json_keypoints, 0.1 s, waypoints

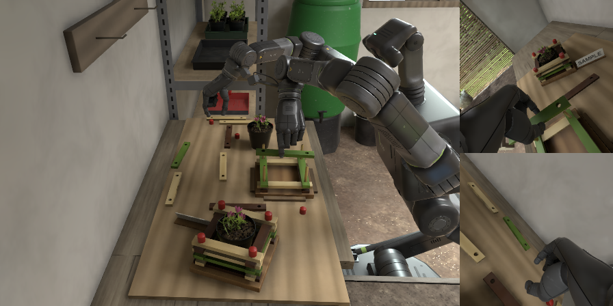R 663 -215 124, 0 0 -100, 97 25 0, 21, tips 15 22 125, 15 72 125, 6 43 74, -10 40 66, -21 40 59. L 459 97 162, 1 1 -100, -7 -100 -1, 7, tips 15 -32 124, 15 -63 126, 7 -45 62, -10 -42 56, -22 -42 50. Base. Camera 564 981 709, 4 -85 -53, -100 -3 -2
{"right": {"points": [663.1, -215.5, 243.8, 643.5, -220.5, 123.8, 683.2, -210.2, 123.9], "thumb": [15.2, 21.7, 124.7], "index": [15.1, 72.3, 125.4], "middle": [6.2, 43.1, 73.9], "ring": [-10.0, 40.0, 65.8], "little": [-21.2, 39.5, 59.0]}, "left": {"points": [458.4, 96.4, 282.1, 458.4, 83.7, 162.0, 460.3, 110.9, 162.2], "thumb": [15.0, -31.9, 124.1], "index": [15.1, -63.3, 125.6], "middle": [6.7, -45.2, 62.5], "ring": [-9.7, -42.2, 55.9], "little": [-22.0, -41.9, 50.5]}, "base": [0.0, 0.0, 0.000]}

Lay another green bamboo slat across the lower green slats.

{"right": {"points": [662.0, -215.3, 243.8, 642.4, -220.7, 123.7, 682.7, -210.3, 123.9], "thumb": [15.3, 21.4, 124.7], "index": [15.0, 72.8, 125.8], "middle": [6.6, 43.1, 74.1], "ring": [-10.1, 40.8, 65.2], "little": [-21.7, 39.5, 58.4]}, "left": {"points": [454.4, 97.1, 283.2, 453.8, 87.7, 163.2, 454.4, 107.7, 163.3], "thumb": [16.0, -48.2, 118.5], "index": [17.9, -45.0, 119.3], "middle": [6.6, -45.2, 62.4], "ring": [-9.8, -41.9, 56.1], "little": [-21.7, -41.9, 50.4]}, "base": [-0.2, -0.4, 0.000]}
